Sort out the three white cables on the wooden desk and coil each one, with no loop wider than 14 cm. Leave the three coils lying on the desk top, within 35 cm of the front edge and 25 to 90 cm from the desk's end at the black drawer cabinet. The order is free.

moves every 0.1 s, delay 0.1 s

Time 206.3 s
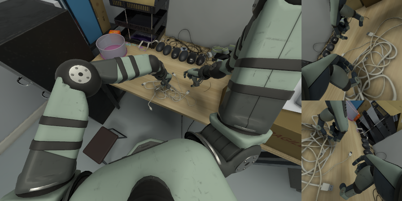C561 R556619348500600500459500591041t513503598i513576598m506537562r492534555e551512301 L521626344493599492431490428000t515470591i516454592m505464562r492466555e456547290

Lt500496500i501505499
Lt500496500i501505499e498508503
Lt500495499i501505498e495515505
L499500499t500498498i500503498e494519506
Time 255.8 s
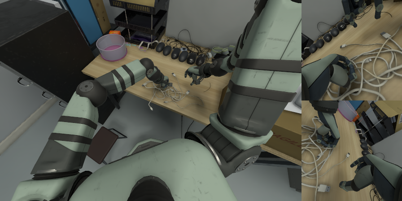C561 R556616349500600500459500591033t512508604i512570605m506537562r492534555e550511299 L523634345517596478457487411000t515459589i518453590m505463556r492466551e450571294

L500492498m500500498r500499498
L499489500t503488492m500499498r500499498
L498488500
L498492500m500499499r500499499
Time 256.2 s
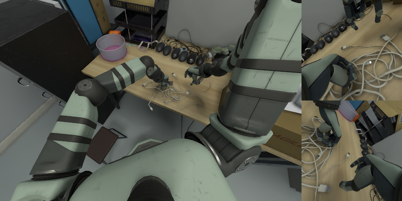C561 R556616349500600500459500591033t512508604i512570605m506537562r492534555e550511299 L523631345516596478457487411000t514460589i516453590m505463553r492465548e450568294

L499497499r500499499
Lt503489492r500499499
Lr500499499
L500499498501500500500t503492494i502510495m500500499
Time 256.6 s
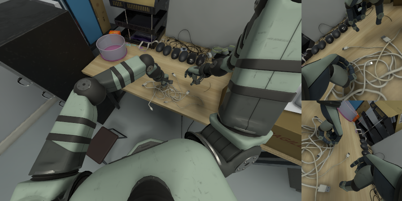C561 R556616349500600500459500591033t512508604i512570605m506537562r492534555e550511299 L522630346516596478457486411000t514460589i516453590m505462553r492464547e450568294

L501500497504500498500t502498496i501505497m500500502r500500502
L502500496506500497500t501508500i500498500m500500505r500502505
L502501497504500498500t500514501i499493501m500502507r500501506
Lt500513501i499493502
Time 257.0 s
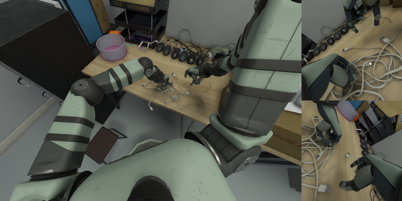C561 R556616349500600500459500591033t512508604i512570605m506537562r492534555e550511299 L523630345519597483457493410000t514466589i516451590m505463557r492465551e447569294

L500500499t500509501m500500502r500501505
L500501498i500499501m500499504
L499504498t500501500
L499506499m500500503
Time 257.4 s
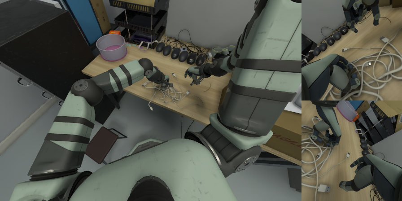C561 R556617349500600500459500591033t512508604i512570605m506537562r492534555e550511299 L524631345519597483457493410007t514475590i515447592m505463562r492466555e447570294

L499508499t500499500
L500508498i500501499
hold
Lt501499499i500502499
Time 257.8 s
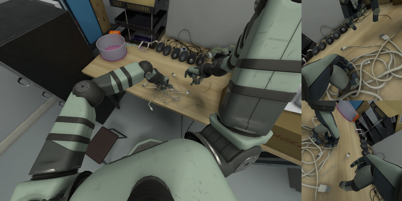C561 R556616349500600500459500591033t512508604i512570605m506537562r492534555e550511299 L524634345519597483457493410006t514474590i515447591m505463563r492466556e447571294

Lt501496499i501505499m500500498r500500498
L499502498t501493497i501508497m500500497
Lt501493497i501508497r500500497
Lt499503502i499497502m499500500r500500499
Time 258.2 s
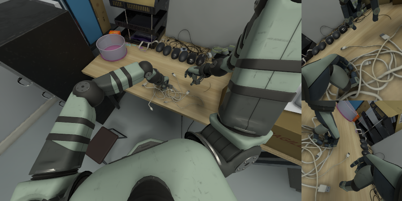C561 R556617349500600500459500591033t512508604i512570605m506537562r492534555e550511299 L524634345519597483457493410000t515468588i516453589m505463560r492466554e447571294

Lm500500502r500500502
Li498492504
Lt500502501i499492505
Li498492504m500500501
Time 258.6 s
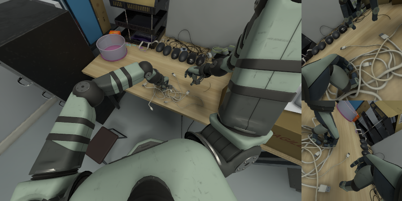C561 R556616349500600501459500591033t512508604i512570605m506537562r492534555e550511300 L524634345519597483456493410004t514473591i516451590m505463562r492466555e447571295

Li498492504
Li498492504
Li498492505
Li498491505
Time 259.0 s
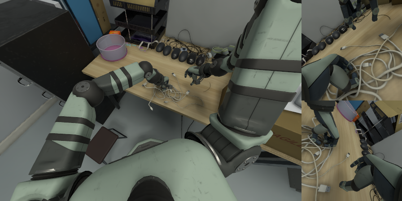C561 R556616349500600501459500591033t512508604i512570605m506537562r492534555e550511300 L524634345519597483456493410004t515473591i515450590m505463562r492466556e447571295

L500501501500500500500
L501502502i498491504
L502502503502500500500
L501503502507498497500i498491504
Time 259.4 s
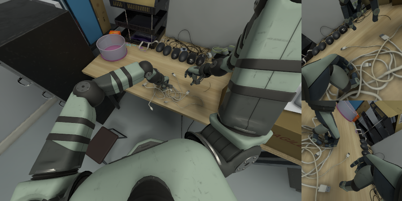C561 R556616349500600501459500591033t512508604i512570605m506537562r492534555e550511300 L524634346519597485456495410005t515473591i515449592m505463562r492466556e448571295

L500504500509497496500
L499503499506498497500
hold
Li499493502
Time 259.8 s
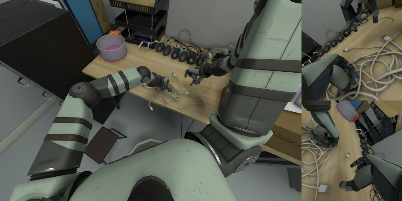C561 R557616349500600501459500591033t512508604i512570605m506537562r492534555e550511300 L525634346524597494459505409006t515473591i515447593m505463562r492466556e443573295

hold
Lt500497500i500501501
Lt500495500i501505500
L499503500t500496500i501506500
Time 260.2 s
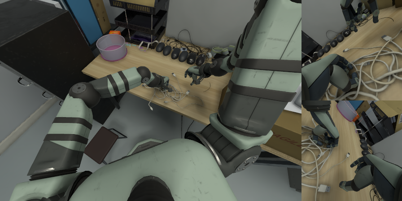C561 R556617349500600500459500591033t512508604i512570605m506537562r492534555e550511300 L525634346524597494459505409003t515471591i515447593m505463562r492466556e443573294

Li501506499
L499503497t500498499i500501499
Lt500498500
Lt500498500
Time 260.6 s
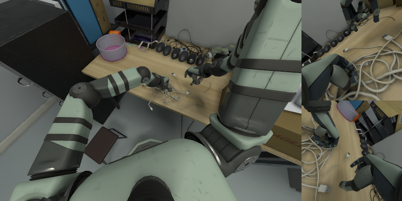C561 R556617349500600500459500591033t512508604i512570605m506537562r492534555e550511299 L524634346524597494459505409000t515468590i515450592m505463562r492466556e443573294

Lt500497500
Lt500496500
hold
Lt500496500
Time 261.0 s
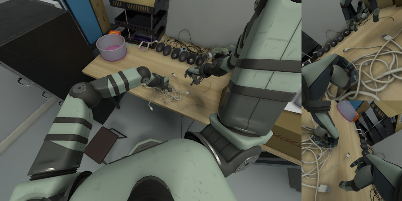C561 R556616349500600501459500591033t512508604i512570605m506537562r492534555e550511299 L524634346524597494459505409000t515465591i515449591m505463562r492466556e443574294

Lt500496500
Lt500496500
Lt500496499
Lt500497498i500504499
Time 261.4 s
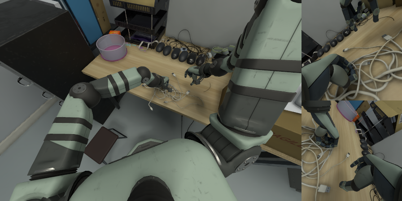C561 R556616349500600500459500591033t512508604i512570605m506537562r492534555e550511299 L525635346524597494459505409000t515461591i515449591m505463562r492466556e443574294

Lt501493495i501508496m500500497r500500498
Lt502489492i502513494
Lr500500497
Li502512494m500500497
L499500498r500500498
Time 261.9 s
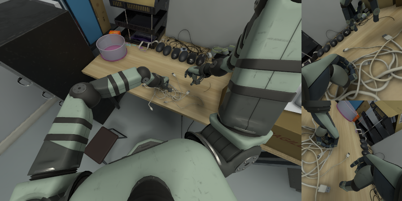C561 R556617349500600500459500591033t512508604i512570605m506537562r492534555e550511299 L524635346524597494459505409000t515461590i516451591m505463559r492466553e443574294

L500497498m500500497r500500498
L500494498i500512493m500500497r500500498
L499491499t500488491r500500498e500499500
L498490501499500499500m500500498r500500498
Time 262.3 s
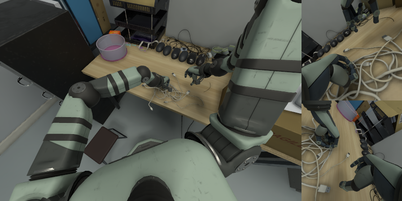C561 R556616349500600500459500591033t512508604i512570605m506537562r492534555e550510299 L524632346524597494459504409000t516461591i517451591m505463556r492466551e443572294

L497490501499500497500m500500498r500500498
L497491502499500497500r500499498
L498495500m500499498
Lr500499499
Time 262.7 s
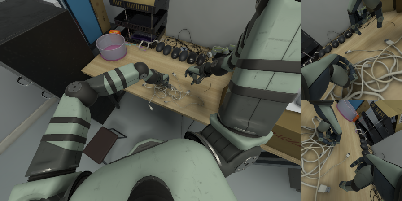C561 R556616349500600500459500591033t512508604i512570605m506537562r492534555e550510298 L524629347527596492459504409000t516461591i516451591m505463554r492466548e441571294

Lr500499499
hold
L498498500r500499499
L495496503500500498500
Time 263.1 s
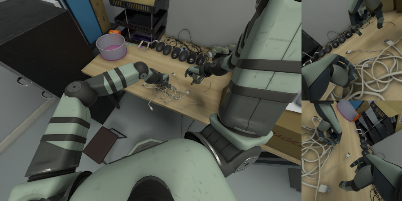C561 R556616349500600500459500591033t512508604i512570605m506537562r492534555e549510299 L523629347527596492459504409000t516461591i516451591m505462553r492464547e441571294

L491494506499500496500
L488494508499500495500
L487494509499499495500
L487495508499500496500
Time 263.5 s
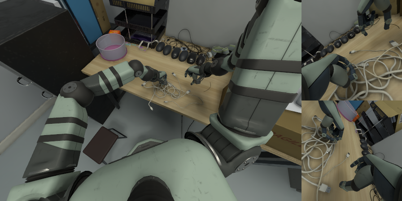C561 R556616349500600500459500591033t512508604i512570605m506537562r492534555e550510298 L519626350533594491459505409000t516461591i516451591m505462553r492464547e437572293

L486496509499500496500
L486497510500500496500
L485497510500500495500
L485497509500500495500
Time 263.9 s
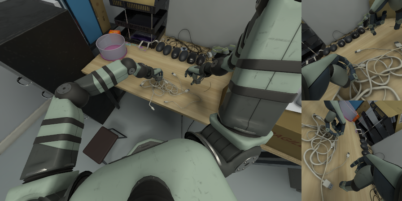C561 R556616349500600500459500591033t512508604i512570605m506537562r492534555e550510298 L514625355539592490460507409000t516461591i516451591m505462553r492464547e432573293

L486497508499500496500
L493498504
hold
hold
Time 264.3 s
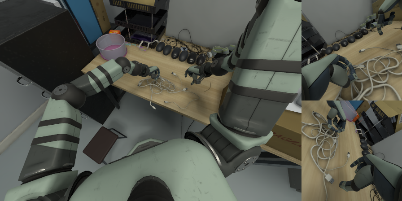C561 R556616349500600500459500591033t512508604i512570605m506537562r492534555e550510298 L511625357542590489460508409000t516461591i516451591m505462553r492464547e431573292

L499499499
hold
hold
R488500497500489500500t500503500i500498500
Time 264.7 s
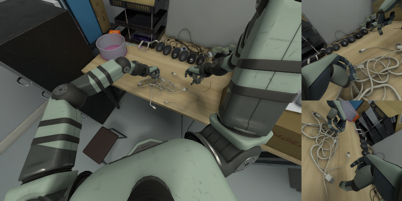C561 R556616349500600500459500591033t512508604i512570605m506537562r492534555e550510298 L511625357542590489460508409000t516461591i516451591m505462553r492464547e431573292

R477501496500478500500t500507500i500494500
R472501496500473500500t500510500i500491500
R472502496500472500500t500511500i500489500
R473503495500473500500t500503500i500496500
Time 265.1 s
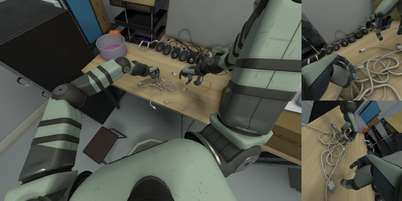C561 R546617348500600500429500571021t513517605i512562605m506537562r492534555e550512301 L511625357542590489460508409000t515461591i516451591m505462553r492464547e431573292

R474503496500475501500t501513497i502486497m500500499r500500499
R475504497500477501500t500499500i500498500m500500501r500499500
R476506497500479500500t500503500i500498500
R477507498500481500500t500506499i500494499m499500500
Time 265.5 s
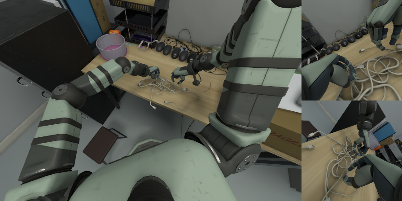C561 R535619347500600500409500542013t513521604i513556605m506537562r492534555e549515305 L511625357542590489460508409000t515461591i516451591m505462553r492464547e431573292

R479507498500482500500t500499500i500501500m499500500
R487504498500488500500t500502500i500497500
Rt500497501i500504501
hold
